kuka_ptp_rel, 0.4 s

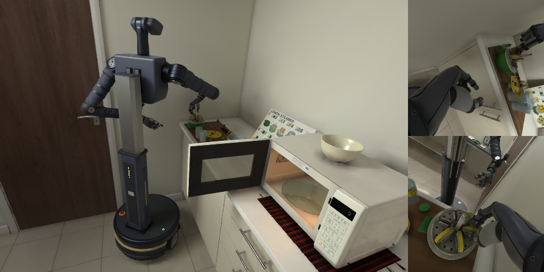R joints 60 30 -71 66 101 -99 -94, 483 -175 119, -17 -13 -98, -66 75 2, 13, tips 15 33 125, 24 61 125, 6 60 125, -10 42 59, -21 40 54. L joints -40 18 -19 118 61 -30 39, 240 8 61, -1 -98 -18, -84 -9 53, 10, tips 15 -30 124, 15 -64 125, 6 -44 74, -10 -40 66, -22 -39 59. Torso joints 906. Base. Camera -1109 -837 701, 86 30 -41, 36 -93 6

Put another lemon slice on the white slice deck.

R: PTP_REL {A1 0.57, A2 0.53, A3 0.47, A4 1.29, A5 0.46, A6 -0.74, A7 1.13}
R: GRIP(13.9)
R: SET_ring({ring_x 0.1, ring_y -1.0, ring_z 6.1})
R: SET_little({little_x -0.6, little_y -0.1, little_z 0.5})
